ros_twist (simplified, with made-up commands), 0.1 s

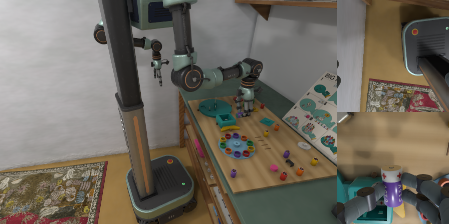R 383 -291 96, 0 0 -100, -18 -98 0, 17, tips 0 -17 145, 12 17 146, -12 17 146. L 159 281 110, 0 0 -100, -17 -99 0, 126, tips 0 75 145, 12 -74 147, -12 -74 147. Base. Camera -243 -852 608, 32 78 -54, 91 -40 -4

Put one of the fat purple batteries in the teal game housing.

right_twist: {linear: {x: -0.109, y: 0.140, z: -0.029}, angular: {x: -0.02, y: -0.02, z: -0.21}}
right_gripper: {position: 0.002}
right_thumb: {thumb_x: 0.000, thumb_y: 0.000, thumb_z: 0.000}
right_index: {index_x: 0.000, index_y: 0.000, index_z: 0.000}
right_middle: {middle_x: 0.000, middle_y: 0.000, middle_z: 0.000}
left_twist: {linear: {x: 0.000, y: 0.000, z: 0.000}, angular: {x: 0.00, y: 0.00, z: 0.00}}
left_gripper: {position: 0.126}
left_thumb: {thumb_x: 0.000, thumb_y: 0.000, thumb_z: 0.000}
left_index: {index_x: 0.000, index_y: 0.000, index_z: 0.000}
left_middle: {middle_x: 0.000, middle_y: 0.000, middle_z: 0.000}
cmd_vel: {linear: {x: 0.000, y: 0.000}, angular: {z: 0.00}}
